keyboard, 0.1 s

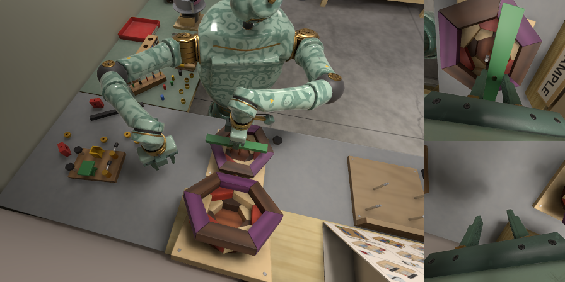R -169 646 286, 0 100 1, 91 0 42, 50. L 83 621 356, -1 100 0, -21 0 -98, 29. Base. Camera 790, -1 87 50, 100 1 0

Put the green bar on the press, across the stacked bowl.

R> f1 L> f1 x28
